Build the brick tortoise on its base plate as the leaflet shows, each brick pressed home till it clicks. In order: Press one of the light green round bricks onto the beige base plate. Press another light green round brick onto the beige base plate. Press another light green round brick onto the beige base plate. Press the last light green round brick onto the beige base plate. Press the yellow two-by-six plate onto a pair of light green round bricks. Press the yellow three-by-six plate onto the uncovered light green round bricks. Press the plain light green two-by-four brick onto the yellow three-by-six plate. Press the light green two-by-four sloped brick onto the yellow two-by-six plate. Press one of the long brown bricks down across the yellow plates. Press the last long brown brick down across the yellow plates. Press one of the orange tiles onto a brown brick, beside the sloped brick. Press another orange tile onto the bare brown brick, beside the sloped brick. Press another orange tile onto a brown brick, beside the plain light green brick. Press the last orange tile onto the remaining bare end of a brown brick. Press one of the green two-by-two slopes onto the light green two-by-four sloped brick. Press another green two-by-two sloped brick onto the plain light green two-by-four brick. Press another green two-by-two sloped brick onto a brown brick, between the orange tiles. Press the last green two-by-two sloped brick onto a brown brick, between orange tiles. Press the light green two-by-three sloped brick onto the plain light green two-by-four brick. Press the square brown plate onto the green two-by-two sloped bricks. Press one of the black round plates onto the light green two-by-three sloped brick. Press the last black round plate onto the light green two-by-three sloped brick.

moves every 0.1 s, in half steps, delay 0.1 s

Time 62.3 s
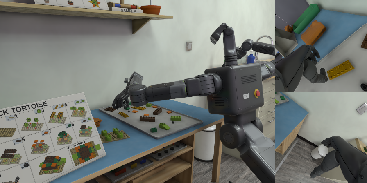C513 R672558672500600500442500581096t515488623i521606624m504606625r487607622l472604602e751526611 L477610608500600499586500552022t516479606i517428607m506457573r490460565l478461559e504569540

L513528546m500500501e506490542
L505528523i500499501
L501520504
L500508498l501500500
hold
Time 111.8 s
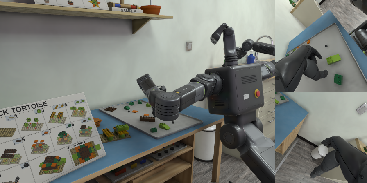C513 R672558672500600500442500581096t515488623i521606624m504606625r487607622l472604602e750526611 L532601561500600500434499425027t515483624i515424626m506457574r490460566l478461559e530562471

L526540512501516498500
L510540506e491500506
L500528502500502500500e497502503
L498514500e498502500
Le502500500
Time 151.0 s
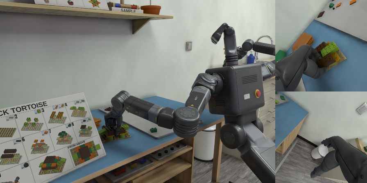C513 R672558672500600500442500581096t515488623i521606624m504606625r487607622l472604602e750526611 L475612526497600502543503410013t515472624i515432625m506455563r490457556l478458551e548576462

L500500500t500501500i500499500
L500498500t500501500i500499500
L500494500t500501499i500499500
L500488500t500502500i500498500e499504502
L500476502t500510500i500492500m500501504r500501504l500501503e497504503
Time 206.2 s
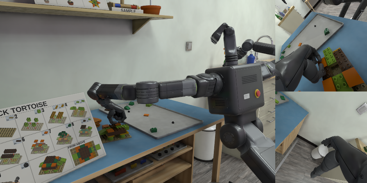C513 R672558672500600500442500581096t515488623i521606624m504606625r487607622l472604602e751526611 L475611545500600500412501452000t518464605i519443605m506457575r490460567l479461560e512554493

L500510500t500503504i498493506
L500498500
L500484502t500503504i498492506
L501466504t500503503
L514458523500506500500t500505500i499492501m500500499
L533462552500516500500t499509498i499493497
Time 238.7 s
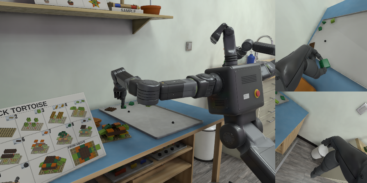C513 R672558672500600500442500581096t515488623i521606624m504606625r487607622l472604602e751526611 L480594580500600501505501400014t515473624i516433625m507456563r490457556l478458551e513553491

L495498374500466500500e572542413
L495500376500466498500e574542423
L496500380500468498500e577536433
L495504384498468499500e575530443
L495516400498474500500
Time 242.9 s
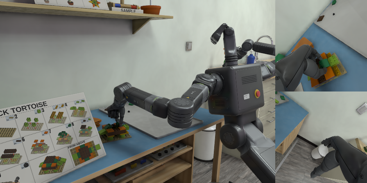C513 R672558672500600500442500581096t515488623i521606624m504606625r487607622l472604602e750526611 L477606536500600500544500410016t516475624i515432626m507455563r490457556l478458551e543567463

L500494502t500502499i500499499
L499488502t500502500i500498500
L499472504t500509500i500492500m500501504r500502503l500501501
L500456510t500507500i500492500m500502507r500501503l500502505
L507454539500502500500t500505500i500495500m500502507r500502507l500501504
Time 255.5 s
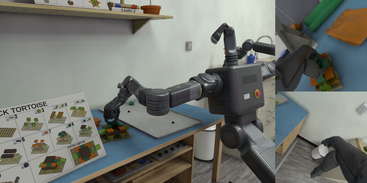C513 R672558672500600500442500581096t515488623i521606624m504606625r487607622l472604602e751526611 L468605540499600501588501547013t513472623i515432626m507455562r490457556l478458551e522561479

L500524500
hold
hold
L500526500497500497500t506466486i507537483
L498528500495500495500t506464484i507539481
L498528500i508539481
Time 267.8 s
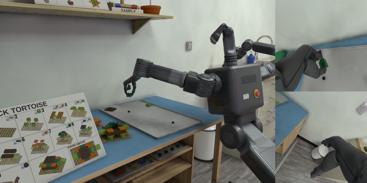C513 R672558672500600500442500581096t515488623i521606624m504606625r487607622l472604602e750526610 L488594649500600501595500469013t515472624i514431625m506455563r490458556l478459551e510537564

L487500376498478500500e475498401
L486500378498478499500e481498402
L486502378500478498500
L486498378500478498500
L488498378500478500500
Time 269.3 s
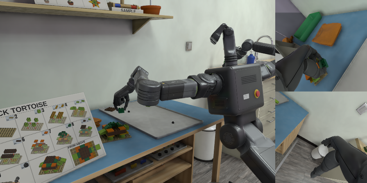C513 R672558672500600500442500581096t515488623i521606624m504606625r487607622l472604602e750526611 L479594560500600500597500523013t515472624i514431625m506455563r490457556l478458551e514553490

L487498382500480498500
L488502386498480500500
L489506392498480500500
L491518410498482500500
L491528434498488500500e543532471
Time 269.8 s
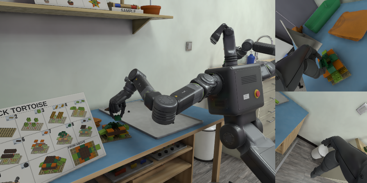C513 R672558672500600500442500581096t515488623i521606624m504606625r487607622l472604602e750526611 L476595532500600501592500540013t514471624i514431625m506455563r490457556l478458551e529567473

L494536464498494500500
L497534488
L500522502
L501508504500500500500
hold
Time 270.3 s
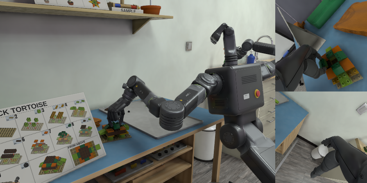C513 R672558672500600500442500581096t515488623i521606624m504606625r487607622l472604602e751526611 L475602525500600500590500543013t514471624i514431625m506455563r490457556l478458551e535571469

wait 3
L499498506
hold
hold
L500500502
hold
hold
L497504507
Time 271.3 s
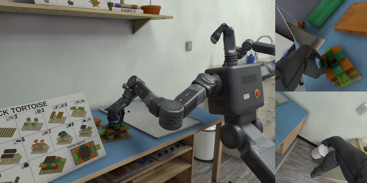C513 R672558672500600500442500581096t515488623i521606624m504606625r487607622l472604602e751526611 L475602526500600500590500544013t514471624i514431625m506455563r490457556l478458551e535571469

L496510511
L496510511
L498508509
L499506504
L500508502
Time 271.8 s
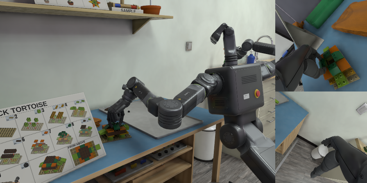C513 R672558672500600500442500581096t515488623i521606624m504606625r487607622l472604602e751526611 L474604527500600500590500544013t514471624i514431625m506455563r490457556l478458551e534570469

hold
L500502502
Lt502478493i505525491
hold
hold
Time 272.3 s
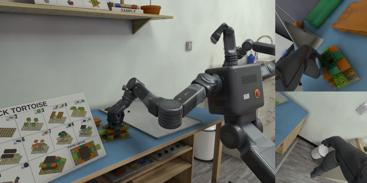C513 R672558672500600500442500581096t515488623i521606624m504606625r487607622l472604602e751526611 L475605527500600500590500544013t514472624i516431625m506455563r490457556l478458551e534570469

hold
hold
hold
L500506500
L500510500
L500514500t502476492i501524492
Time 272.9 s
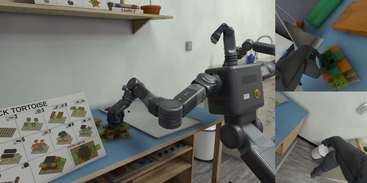C513 R672558672500600500442500581096t515488623i521606624m504606625r487607622l472604602e751526611 L475605527500600500590500544014t514472624i518432625m506455563r490457556l478458551e534570469

L500518500
L500520500
L500520500
L500522498
hold
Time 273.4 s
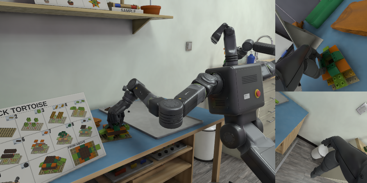C513 R672558672500600500442500581096t515488623i521606624m504606625r487607622l472604602e751526611 L475606528499600501590501543013t513472624i515431625m506455563r490457556l478458551e534570469

hold
L501526496502500500500t506466485i506533486
L501528496t506463483i507536484
L501530496502500500500
Lt506463483
hold
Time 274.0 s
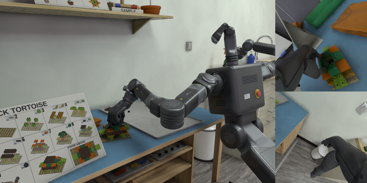C513 R673558672500600500442500581096t515488623i521606624m504606625r487607622l472604602e750526611 L475606528498600503590501543013t513471623i515431625m506455563r490457556l478458551e535570468

hold
L499514496t503480494i503520494
L499502496t500501500i500501500e502506500
L499498496i500499500
L501494498t500501500i500498500
L501486498t500500499i500498500
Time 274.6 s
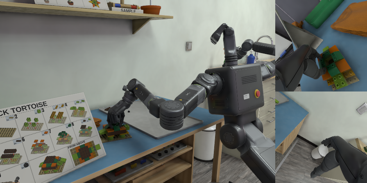C513 R672558672500600500442500581096t515488623i521606624m504606625r487607622l472604602e750526611 L474606527499600502590500543016t513474624i514430625m506455563r490457556l478458551e535571469

L500478500t500501500i500498500
L499472502t500503500i500496500
L499474502t500505500i500497500m500501502r500501502l500501501
L499480502t501505500i500499500m500501506r500503503l500502504
Lt502498501i501502501m500501511r500503510l501503509
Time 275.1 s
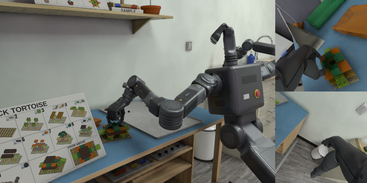C513 R672558672500600500442500581096t515488623i521606624m504606625r487607622l472604602e750526610 L475601527499600502590500543021t513476624i514426625m506455563r490457556l478458551e535571469

L497492507498500499500t502491501i501508501
L496490509495500497500t501489500i501512500r500500506
Lt501489500i501513500
L497498505t500498499i500507499
L499502502t501486496i502515495m500500498r500500498l500499498
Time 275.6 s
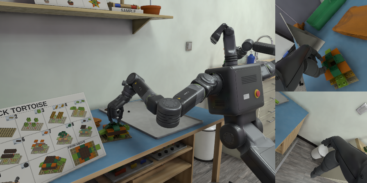C513 R672558672500600500442500581096t515488623i521606624m504606625r487607622l472604602e750526611 L474599528500600500590500543007t515468624i516436626m506457574r490460566l479461560e532569470

L500502502t500499500i500504500m500500501r499500500l500499500
L500502502m500500501r500500501
L500502500t499503502i499497502r500500501l500500501
L500504500t500494499i501507498m500500499
Lt502478492i504522491m500500497r500500497l500500498
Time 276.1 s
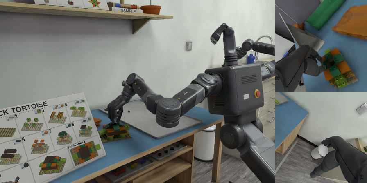C513 R672558672500600500442500581096t515488623i521606624m504606625r487607622l472604602e750526611 L474599528500600500590500543000t515465624i516443625m506456574r490460566l479461560e532569470

L500502502t500499500i500501500m500500499r500500499l501500500
L499502502i499495502m500500501r500500501
L499506502t500504502i499494502r500500502l500500501
L500510502t500502501r500500501
L500512502i500499500
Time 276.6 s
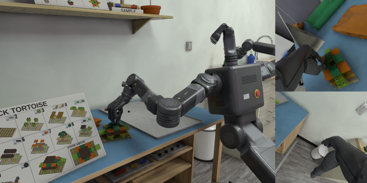C513 R672558672500600500442500581096t515488623i521606624m504606625r487607622l472604602e750526611 L474600528500600500590500543000t515462624i516445625m506457574r490460566l479461560e533569470

L500512502
L500514500
L502518500
L502522501e504508499
L502526501e502510501
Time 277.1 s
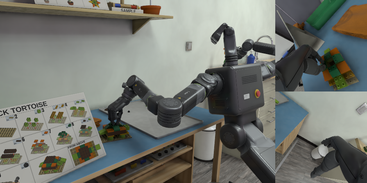C513 R672558672500600500442500581096t515488623i521606624m504606625r487607622l472604602e750526611 L474602528499600501590501543000t515463625i516445625m506456574r490460566l478461560e533569470

L502526501499500496500i500499501
hold
Li499498501
L502528500
hold
L502530500i499497501
L502534500
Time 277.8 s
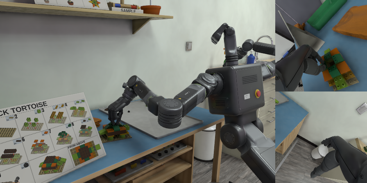C513 R672558672500600500442500581096t515488623i521606624m504606625r487607622l472604602e750526611 L474602528497600500590503544000t515463625i516445625m506456574r490460566l478461560e533570470

L502538500i499496501
hold
Li499495501
hold
Lt501498499
Li499494501
L503536497
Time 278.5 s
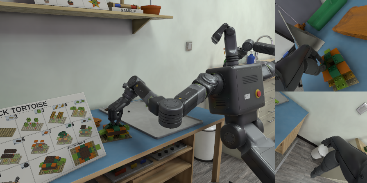C513 R673558672500600500442500581096t515488623i521606624m504606625r487607622l472604602e750526611 L474602528496600500590503544000t515464625i516445625m506456574r490460566l478461560e533570470

L503536495i499494502
Lt501493498i500502500r500500499
L503536495t502483494i502513495m500500497r500500497l501500498
Lt503472488i504523489
Lt504470486i505525487m500500497r500500497l501500497
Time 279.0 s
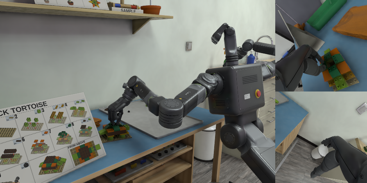C513 R673558672500600500442500581096t515488623i521606624m504606625r487607622l472604602e750526611 L474602528497600501590502543000t515460623i517449623m506456573r490460565l479461559e534570470

Lt504477489i504521489m500500497r500500497
L501520494t504480491i503519490r500500498
L501506494t502492497i501508496m500500501r500500501l500500501
L501498494t501506501i499495501
L501496496t501511502i498490502r500500502l500500502
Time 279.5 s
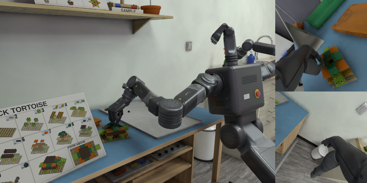C513 R672558672500600500442500581096t515488623i521606624m504606625r487607622l472604602e750526611 L474603527500600500590500543000t515457622i517448623m506456570r490460563l479461557e534570470

L502494500t500510502m500500502r500500502l500500502
L500492502t500508502i499492502m500500502r500500502
L502482508t500503501i499496501m500500502
L504470518500502500500r500500501
L512468542500508500500t500506500i499494500
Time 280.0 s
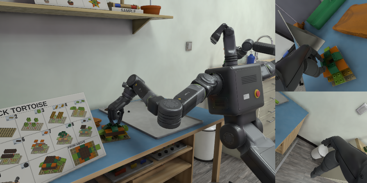C513 R672558672500600500442500581096t515488623i521606624m504606625r487607622l472604602e750526610 L475600527500600500590500543006t515468624i516438625m506456574r490460565l479461559e533570470

L523476573500514500500t500511500i500489500
L533488597498518500500t500514500i500487500
L539496612498522500500t500510500
L540498620500522498500
L540500620500522498500
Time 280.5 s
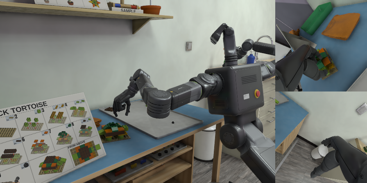C513 R672558672500600500442500581096t515488623i521606624m504606625r487607622l472604602e750526611 L483596550500600500596501529027t515482624i515424625m506456574r490460566l479461559e520559481

L540500620500522500500
L540500620502524500500
Re500500500 L540500620502524500500e453440597
L540498620502524500500
L540496618500522500500
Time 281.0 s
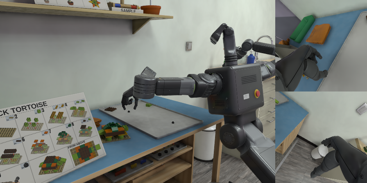C513 R672558672500600500442500581096t515488623i521606624m504606625r487607622l472604602e750526611 L492596577500600500599500512028t515483624i515424625m506456574r490460566l479461559e509549498

L540500618500522498500
L540500620500522500500
L540500620502524500500e494464612
L542498619502524500500
L540498616502522500500
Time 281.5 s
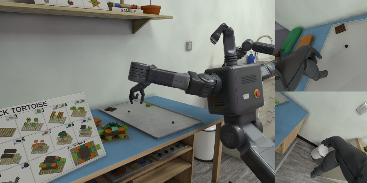C513 R672558672500600500442500581096t515488623i521606624m504606625r487607622l472604602e750526611 L501596606500600499600500492028t515483624i515424625m506456574r490460566l479461559e504537527

L542498616500522500500
L540500616500524500500e518488605
L540498618502524500500e523492599
L540498618502522500500e529496598
L542498616502522500500e535498595
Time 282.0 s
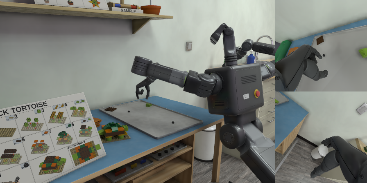C513 R672558672500600500442500581096t515488623i521606624m504606625r487607622l472604602e750526611 L511596635500600499596500473028t515483624i515424625m506456574r490460566l479461559e507533553

L542498616502522500500
L539506614502522501500
L536516609502522501500
L528534584502518500500
L514556544e520532541
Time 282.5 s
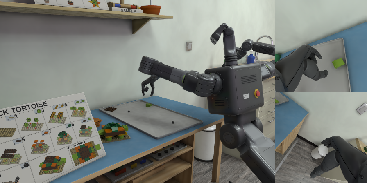C513 R672558673500600500442500581096t515488623i521606624m504606625r487607622l472604602e750526611 L522599665500600499589499455028t515483624i515424625m506456574r490460566l479461559e519537580

L503564512e507530519
L497556497
L497532497
L499516496
hold
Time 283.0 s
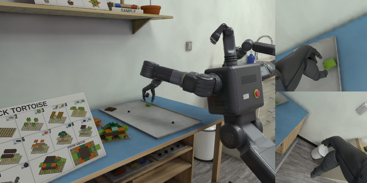C513 R672558672500600500442500581096t515488623i521606624m504606625r487607622l472604602e750526610 L522611667500600500589500454028t515483624i515424625m506456574r490460566l479461559e520543582

hold
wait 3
L499498496
L499498494
hold
hold
